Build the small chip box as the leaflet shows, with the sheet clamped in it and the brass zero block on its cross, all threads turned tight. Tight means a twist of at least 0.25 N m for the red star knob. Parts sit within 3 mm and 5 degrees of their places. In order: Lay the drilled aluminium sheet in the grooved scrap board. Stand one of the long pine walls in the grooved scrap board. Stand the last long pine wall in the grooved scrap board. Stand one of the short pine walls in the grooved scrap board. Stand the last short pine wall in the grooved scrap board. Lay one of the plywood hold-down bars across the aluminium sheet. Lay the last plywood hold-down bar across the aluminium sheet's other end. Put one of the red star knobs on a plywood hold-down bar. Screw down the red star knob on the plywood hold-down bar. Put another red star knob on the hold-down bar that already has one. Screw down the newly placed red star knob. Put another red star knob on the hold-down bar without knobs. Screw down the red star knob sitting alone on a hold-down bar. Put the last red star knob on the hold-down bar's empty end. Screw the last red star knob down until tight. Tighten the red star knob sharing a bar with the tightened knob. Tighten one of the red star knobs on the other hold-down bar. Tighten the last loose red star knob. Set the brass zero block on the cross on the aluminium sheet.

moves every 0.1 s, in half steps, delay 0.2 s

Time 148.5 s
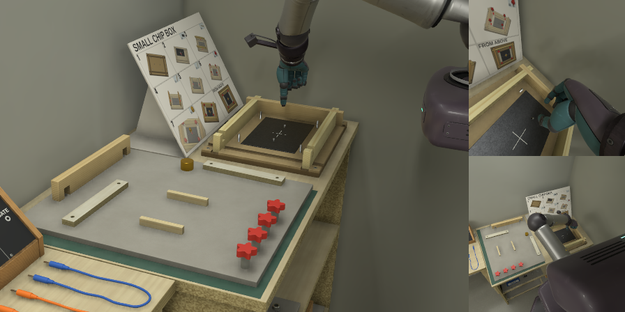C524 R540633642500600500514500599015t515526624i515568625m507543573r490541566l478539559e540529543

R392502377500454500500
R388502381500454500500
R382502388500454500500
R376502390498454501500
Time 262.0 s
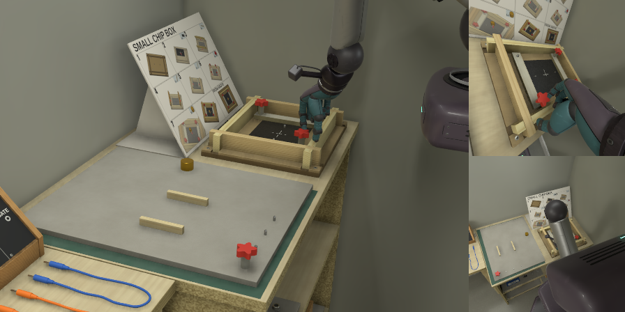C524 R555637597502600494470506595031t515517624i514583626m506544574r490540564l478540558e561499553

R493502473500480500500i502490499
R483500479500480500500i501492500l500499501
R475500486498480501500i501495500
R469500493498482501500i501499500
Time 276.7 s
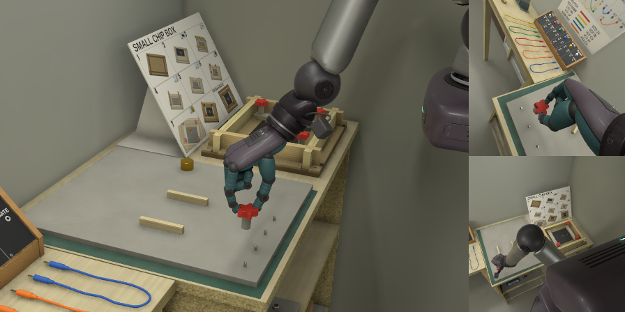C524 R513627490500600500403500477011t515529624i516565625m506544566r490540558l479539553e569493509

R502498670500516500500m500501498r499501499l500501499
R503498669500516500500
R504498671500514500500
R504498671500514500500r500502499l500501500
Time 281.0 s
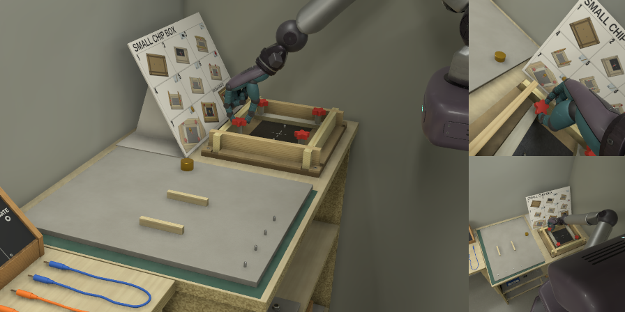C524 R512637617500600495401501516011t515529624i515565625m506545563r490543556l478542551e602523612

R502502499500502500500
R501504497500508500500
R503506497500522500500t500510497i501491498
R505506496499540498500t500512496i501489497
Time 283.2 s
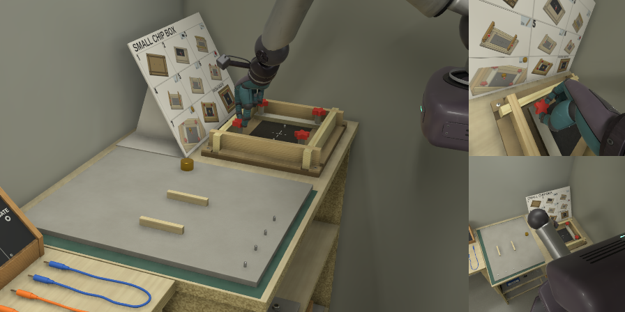C524 R514638615496600497474501596009t514531624i516565626m506545563r490543556l478542551e546516540

Rt500499500i500501500
Rt500497500i500503500
Rt500497500i500504500
R502498499
Rt501498500
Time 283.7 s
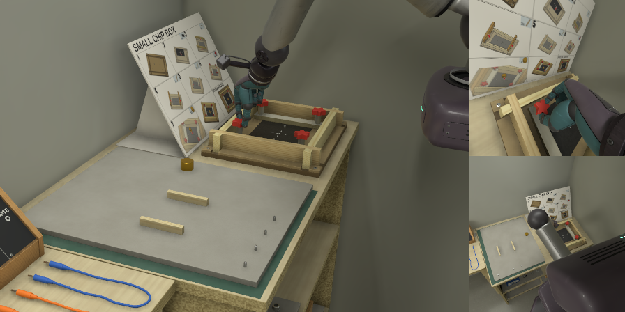C524 R514638615495600498474501596012t514529624i516567626m506545563r490543556l478542551e546516540

Rt501499500
R504500499t501494500i501505500m500500502r500499501l500499501
R503498492t500492501i500507500m500499506r500499502l500500503
R505498485i500506500m500498507r500498506l501498505
R505496481495500493500t500495500m500499507r500499504l500499503
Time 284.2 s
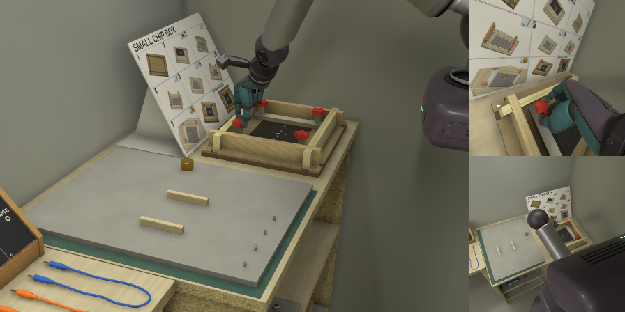C524 R514638615495600498474501596017t514525624i516571626m506545563r490543556l478542551e546516540

R508496477492500486500t501498500m500500506r500497504l501498505
R518496480492494486500r500498503
R529498480494488491500i500497499r500499503l501499503
R536500477497484497500i499494499m500500501l500500502
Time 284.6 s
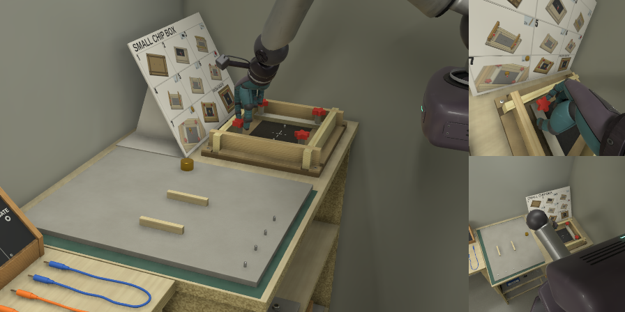C524 R514637613498600496474504596028t514518624i515579626m506543571r490540561l478540556e546515538

R534500473499484498500i499490499r500501502
R522500469500482500500i500488499
R509500468500482500500i502488500
R494500474500480500500i502489500
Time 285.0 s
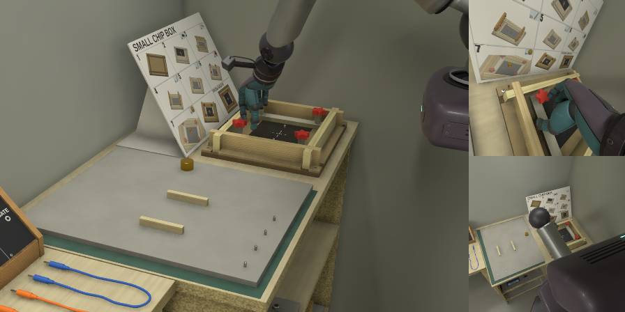C524 R519637610502600494467507594031t515518625i514583625m506543574r490539564l478539559e549511540

R484500481500482500500i502492500r500500501
R474500489500482500500
R467500494500482500500i501499500
R467500503498480501500i501503500
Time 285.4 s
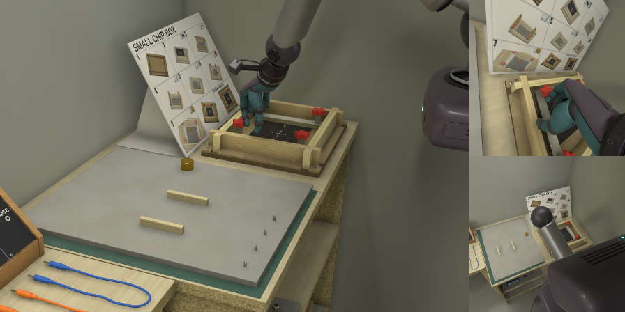C524 R519637605503600494458506591025t515518625i515571625m506543574r490540565l478539560e550509541

R470500510498482501500i500506501
R478500520498482501500i500508501
R486500525500482500500i499509501
R497498529500482500500
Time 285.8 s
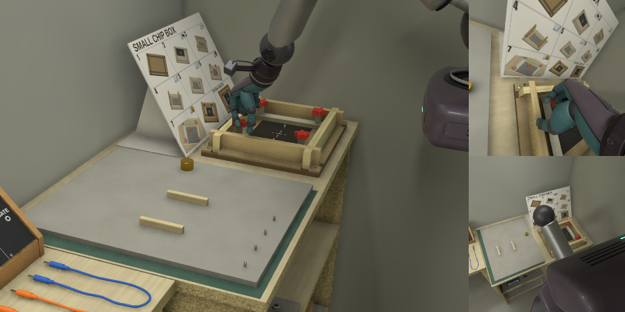C524 R513637605504600494449507586023t515518625i516568625m506543574r490540566l478539560e551509545

R508498529500482500500
R517496532501482502500i499503500
R528498532501482502500i499503500
R541498527500484500500i498503500
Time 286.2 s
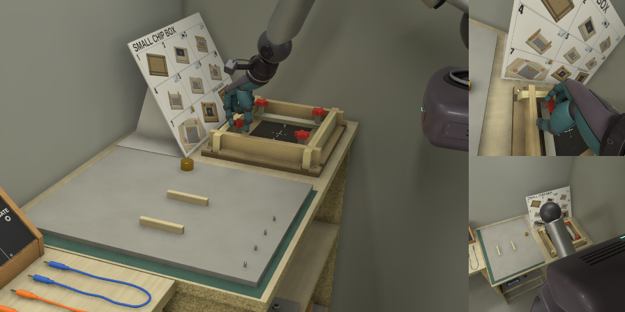C524 R511638608505600495440507580026t515518625i516574625m506543574r490540566l478539560e553508554

R549498519500484500500
R552500507500484500500
R549500498500484500500i499494500
R540500488500482500500i500493499
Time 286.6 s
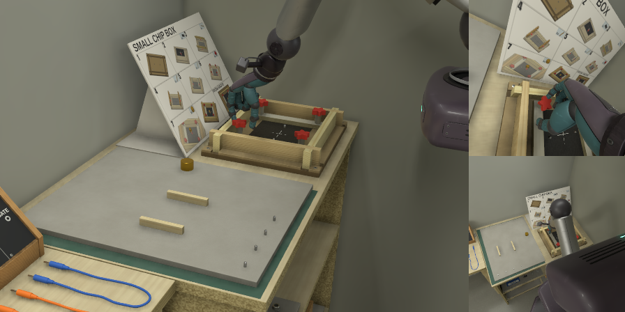C524 R515637613505600496432506573030t515518625i515582626m506543574r490540566l478539560e559505565

R529500480497482499500i500491499
R516500474497482499500i501491499
R501500471498482501500i502491500
R489500472500482500500
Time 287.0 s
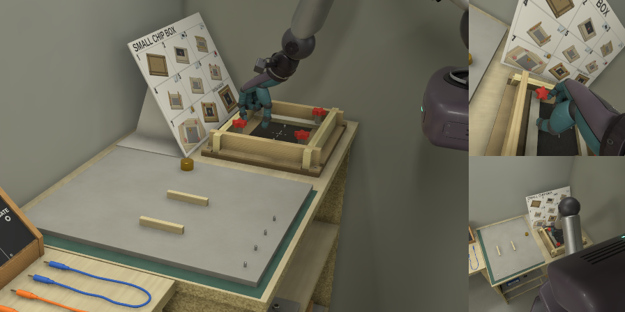C524 R522637612505600496426506567029t515518625i513580625m506543574r490540566l478539560e565503572

R479500474500482500500
R482500481
R489500489500492500500i501501500
Ri501503501
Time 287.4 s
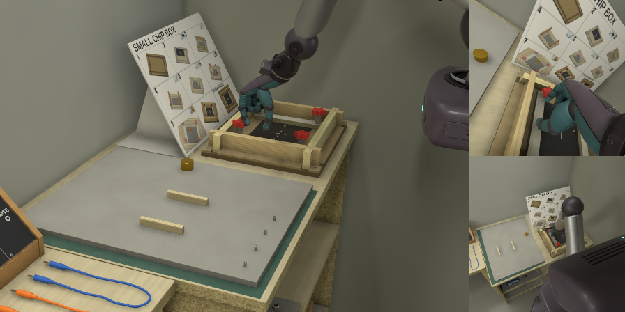C524 R521637608505600496420507559025t515518625i515571625m506543574r490540566l478539560e567502573

Ri501505501
Ri500506501
Ri500507500
R497502497500498500500i500508500
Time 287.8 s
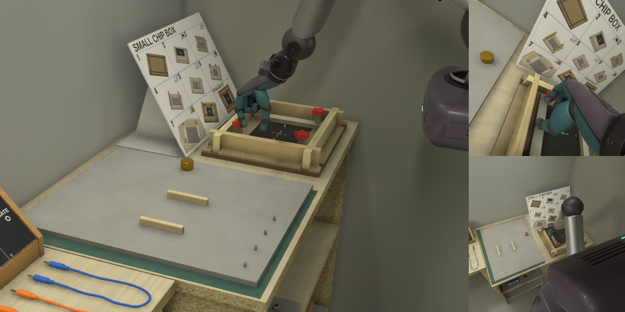C524 R520637607506600497418506556024t515518625i516570625m506543574r490540566l478539560e567502574

R486502497500492500500i500508500
R476502499500486500500i500509501
R472502505500484500500i499509501
R475500512500484500500
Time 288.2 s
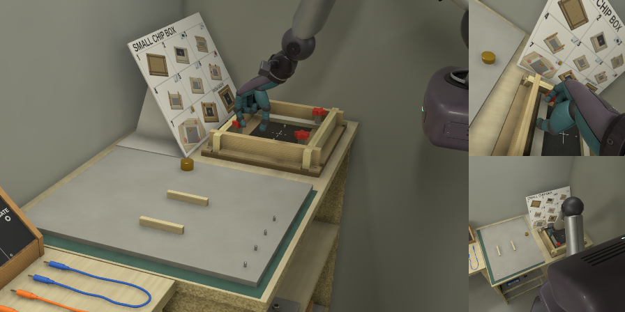C524 R519637607506600497417506555025t515518625i516573625m506543574r490540566l478539560e567503574

R483498522500482500500i499506500
R493498531500482500500
R503498535498482501500
R514498540500484500500i499501500
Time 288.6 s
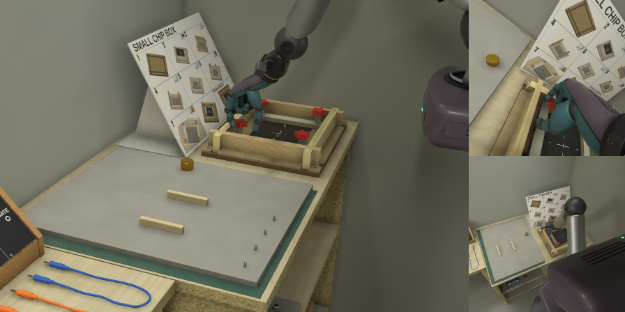C524 R514638608506600498412507547029t515518625i515580626m506543574r490540566l478539560e569504579

R523498540500484500500i499499500
R534500536500484500500i498497500
R542500528500482500500i499494500
R544500519500482500500i499492500
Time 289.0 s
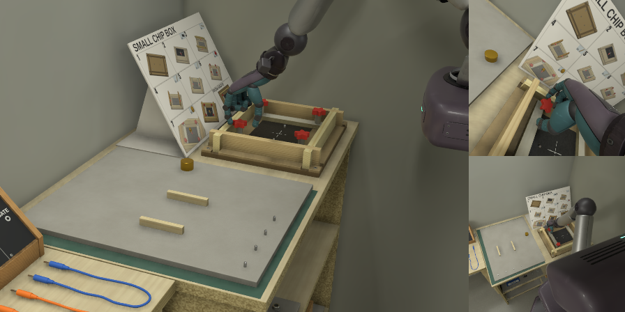C524 R515637613506600498408507538031t515518625i516584626m506543574r490540566l478539560e578507590

R542500507500482500500i500490500
R535500495500482500500i500490499
R526500483499482498500i501490499
R514500475498482501500
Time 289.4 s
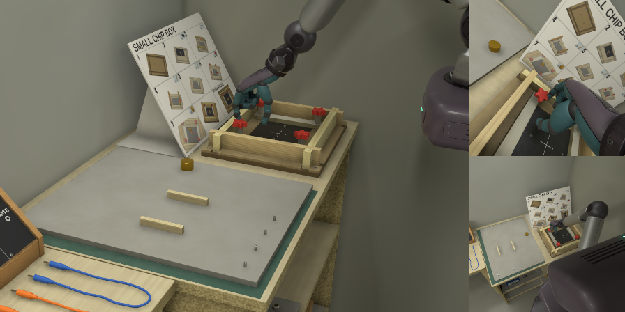C524 R521637617506600499404506528030t515518625i514582626m506543574r490540566l478539560e590509599

R501498470498482501500
R491498467500482500500i502497500
R485500467500482500500
R477500470500482500500i501501501
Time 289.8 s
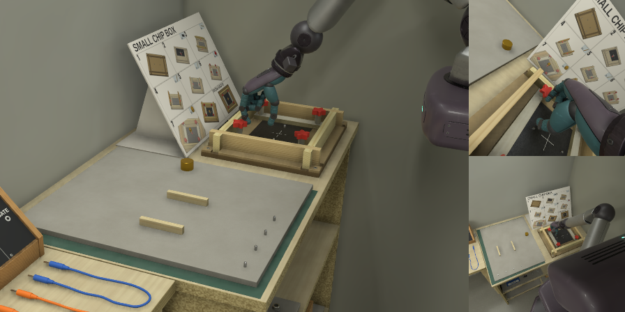C524 R524637615506600499402507519026t515518625i514573625m506543574r490540566l478539560e597511604

R474502478500482500500i501504501
R470500489500482500500i500506501
R470502501500482500500i500508501
R475500512500482500500i499509501
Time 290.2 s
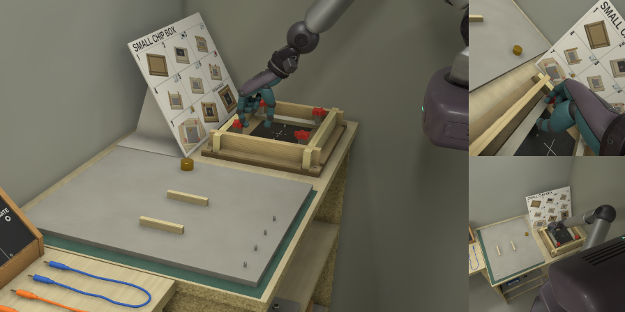C524 R521637610507600500401507509023t515518625i516569625m506543574r490540566l478539560e598514606

R482500525500482500500i499508500
R490498534500482500500i499506500
R499498541500484500500i499505500
R509498544500484500500
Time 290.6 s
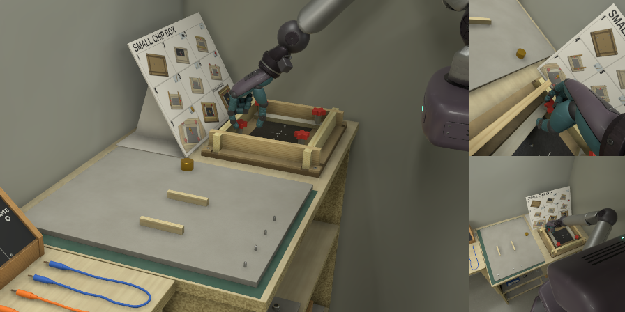C524 R516638611507600501400507498027t515518625i516575626m506543574r490540566l478539560e602521611

R520498544500484500500i498501500
R526498539500482500500i499498500
R533500530500482500500i499495499
R533500517500482500500i500493499
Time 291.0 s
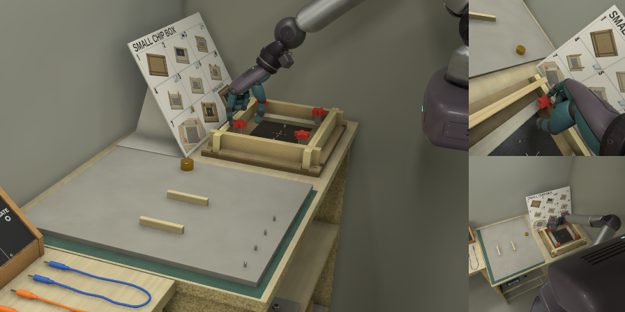C524 R516638617507600501401507488031t515518625i515583626m506543574r490540566l478539560e610531616

R531500503500482500500i500491499e539532510
R526500490500482500500i501490500
R520500475500482500500i501490500
R513500467500482500500i502492500
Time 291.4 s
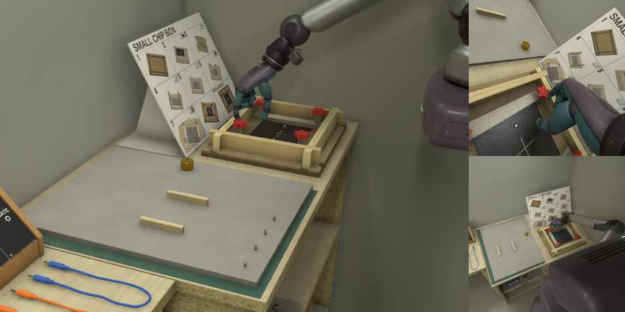C524 R520637622506600502403507479030t515518625i513582625m506543574r490540566l478539560e617537619

R504500462499482498500i502495500
R497500460499480498500
R489500461497480499500i501501500
R482502466498480501500i501504501
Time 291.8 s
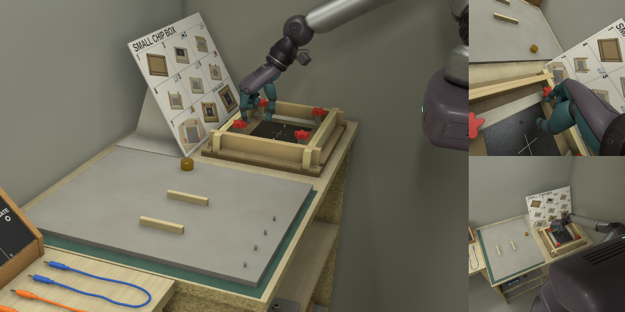C524 R523637619506600503405506470025t515518625i515571625m506543574r490540566l478539560e620539620

R476502477500482500500i500507501
R472502490500482500500i500509501
R468500502500482500500i499509501
R471500514500482500500i499510501
